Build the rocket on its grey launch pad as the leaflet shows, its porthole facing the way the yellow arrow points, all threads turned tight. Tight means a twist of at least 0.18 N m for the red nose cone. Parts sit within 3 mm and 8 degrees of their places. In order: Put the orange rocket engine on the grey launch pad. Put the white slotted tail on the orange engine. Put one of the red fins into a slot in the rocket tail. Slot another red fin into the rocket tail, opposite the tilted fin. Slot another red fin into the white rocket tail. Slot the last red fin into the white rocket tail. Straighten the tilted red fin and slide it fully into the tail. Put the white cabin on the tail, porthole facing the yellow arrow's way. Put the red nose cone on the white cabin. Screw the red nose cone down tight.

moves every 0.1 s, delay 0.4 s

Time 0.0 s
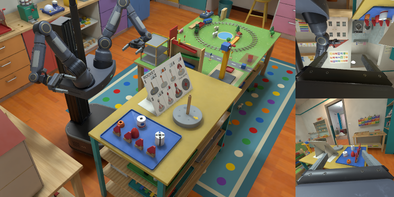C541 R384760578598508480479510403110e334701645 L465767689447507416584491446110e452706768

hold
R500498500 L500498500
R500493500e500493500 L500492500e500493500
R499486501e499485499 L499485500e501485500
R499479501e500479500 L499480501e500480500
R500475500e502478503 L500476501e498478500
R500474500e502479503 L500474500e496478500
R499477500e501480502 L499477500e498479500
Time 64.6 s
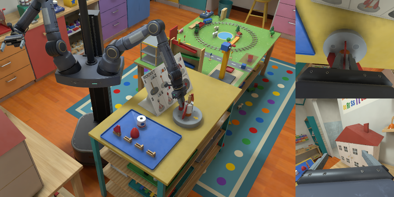C541 R284726627514508401401510487110e330667696 L558810590528594479559500580022e512693638

L469480493502500502500
L459491484501500502500
L448499476501500503500
L443503472499501503500
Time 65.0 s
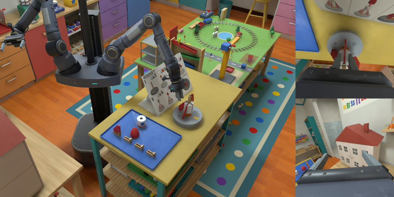C541 R284726627514508401401510487110e330667696 L553797593528594480559499581022e505684643

L442503470497501503503
L442503470497501504500
L442503471497501505500
L442504471497501505500
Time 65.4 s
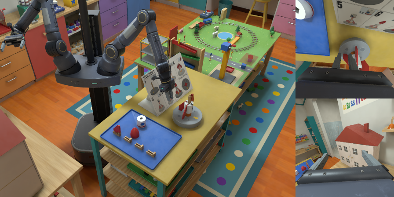C541 R284726627514508401401510487110e330667696 L534794584524595481560501580022e497677639

L442504471497500505500
L443503472498500505500
L443503472499501505500e493507475
L443503472503501506500
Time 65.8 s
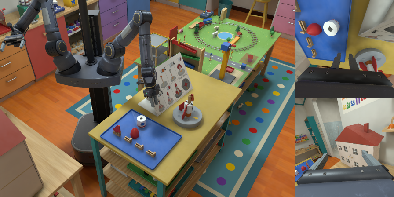C541 R284726627514508401401510487110e330667696 L508796571518595476561508579025e492675631

L443503474508500506500
L442504475512500506500
L446505478514500506503
L456508483513501505500
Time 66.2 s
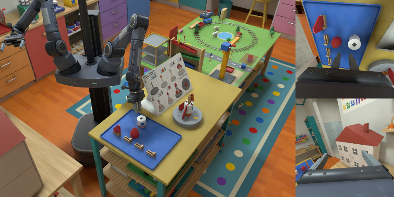C541 R284726627514508401401510487110e330667696 L482797559511596475561514578025e487677620

L470512488510501504500
L483514493505500502500
L493514498
L499508500500500500500
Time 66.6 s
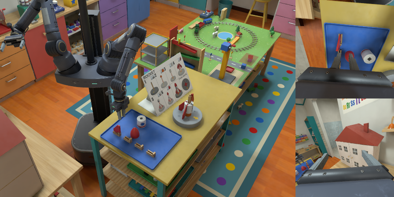C541 R284727626514508401401510487110e330667696 L458799548503600493560504580025e484686604

L500502501
hold
hold
hold
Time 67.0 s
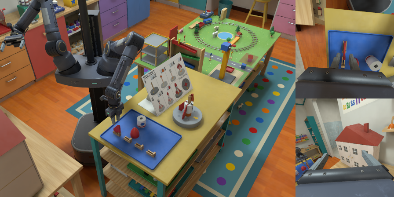C541 R284726626514508401401510487110e330667696 L451805545501600500560500580028e481693595

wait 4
L501499501
hold
hold
L500500501
hold
L500501501
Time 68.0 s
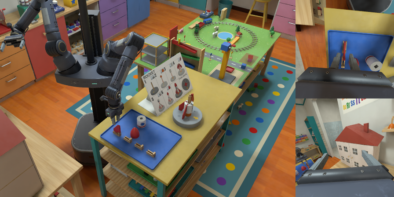C541 R284726626514508401401510487110e330667696 L452805545500600500560500580028e481694595

L500508501
L500517500
L500524500
L500527500
L500522501
L500515501
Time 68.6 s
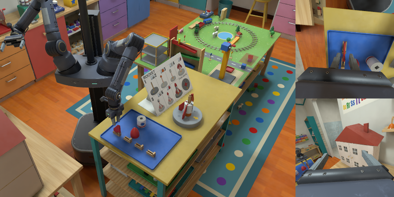C541 R284726626514508401401510487110e330667696 L452808545500600500560500580028e481695594

L500507500
hold
hold
L501499501500499500472
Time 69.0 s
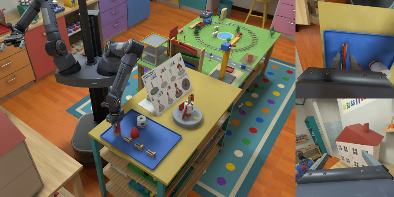C541 R284726626514508401401510487110e330667696 L452819545500600500560499580028e480701589

hold
hold
hold
hold
hold
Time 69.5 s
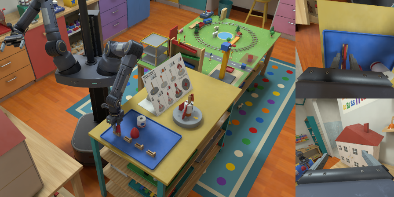C541 R284726626514508401401510487110e330667696 L452820545500600500560500580028e480702588

hold
hold
hold
hold
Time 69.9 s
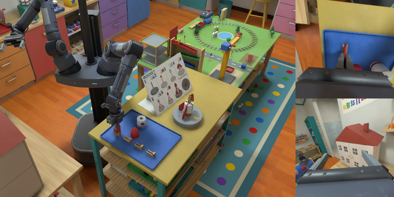C541 R284726626514508401401510487110e330667696 L452820545500600500559500580005e480702588

L500491501
L500481501
L503474502500498501500
L509471503500494501500
L520478504500487500500
L530487506500480500500
L539492508500474500500
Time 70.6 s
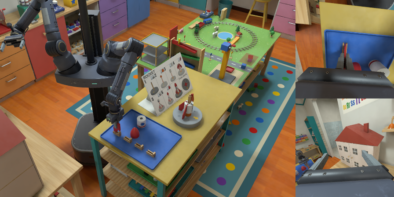C541 R284726626514508401401510487110e330667696 L452815545500600500559500581005e480700590

L544493509500470500500
L546493510500469500500
L547493510500469499500
L547493510500469499500
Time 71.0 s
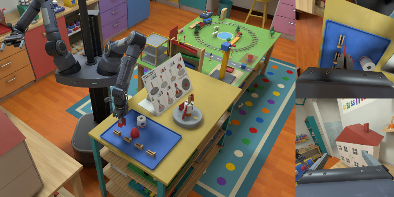C541 R284726626514508401401510487110e330667696 L462806547500600500538500592005e484693597

L545493509500469500500
L546493509500468500500
L547492510500468500500
L545492510500470500500
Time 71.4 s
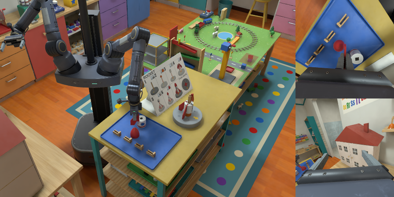C541 R284726626514508401401510487110e330667696 L482804551500600500492500600005e489689605

L547493510500469500500
L545493509500469500500
L546493509500469499500
L547493510500468499500
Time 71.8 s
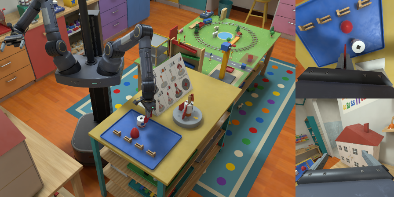C541 R284726626514508401401510487110e330667696 L503800555500600500445500584005e493688610

L546493510500469500500
L545493509500470500500
L546493510500468500500
L545493509500469500500
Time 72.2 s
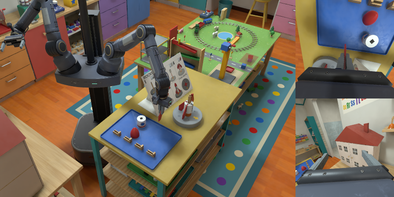C541 R284726626514508401401510487110e330667696 L524798559500600500413500549005e497689613

L546493510500469499500
L545493509500469499500
L545493509500469500500
L546493510500469500500
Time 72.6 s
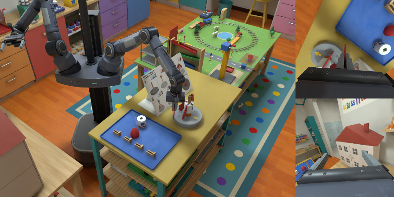C541 R284726626514508401401510487110e330667696 L544795563500600500400500502005e501693614

L544493509500470499500
L539493508500473499500
L533494507499478499500
L520497508499484499500
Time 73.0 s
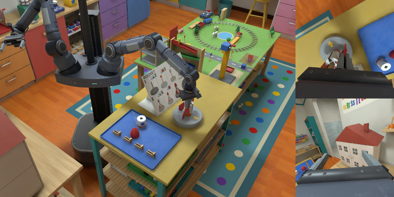C541 R284726626514508401401510487110e330667696 L565792567499600500410500456005e507703612

L509500510500488500500
L496504512500493500500
L486507513500497499500
L483505512
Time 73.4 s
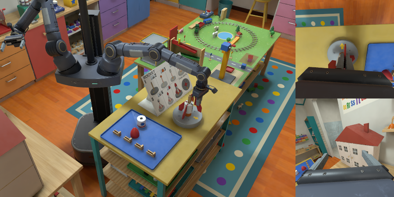C541 R284726626514508401401510487110e330667696 L581790571500600500433500425005e514720611

L487504510500500500500
L493502506
hold
hold
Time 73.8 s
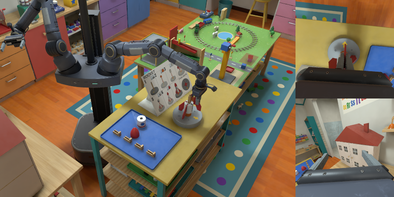C541 R284726626514508401401510487110e330667696 L578793576500600500441500419005e513715614

hold
hold
hold
hold
L499498500
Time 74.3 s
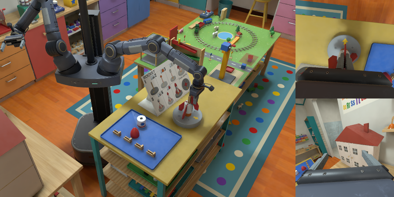C541 R284726626514508401401510487110e330667696 L576794578500600500441500419005e512709615

hold
L499499500
hold
L499499500
L499499500
L499502501500499500500
L499505501500498500500
L500506501500498500500
L500505501
